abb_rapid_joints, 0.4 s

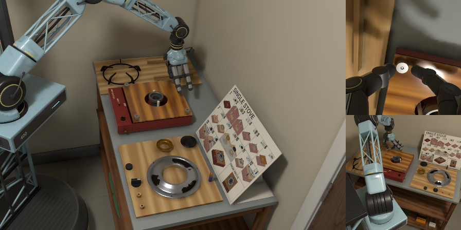R joints -73 54 -27 76 25 56 84, 498 679 105, 1 0 -100, 74 -67 1, 27, tips 0 -26 176, 30 122 159, 0 25 178, -30 122 159. Torso joints 483. Base. Camera 999 -851 1247, -23 72 -65, 93 37 8
MoveAbsJ [-72.7,53.6,-26.5,76.3,25.3,55.9,83.8], vmax, fine, tool0;
g_MoveTo 27.4;
Set_thumb [0.0,-26.1,175.7];
Set_index [30.3,122.1,159.4];
Set_middle [0.0,24.6,178.3];
Set_ring [-30.3,122.3,159.2];
Set_torso [483.3];
Set_base [0.0,0.0,0.0];

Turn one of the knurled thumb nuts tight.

MoveAbsJ [-72.2,53.7,-26.0,76.1,25.6,56.0,83.1], vmax, fine, tool0;
g_MoveTo 17.4;
Set_thumb [0.0,-21.1,175.7];
Set_index [30.3,125.2,156.2];
Set_middle [0.0,19.6,178.3];
Set_ring [-30.3,124.3,157.2];
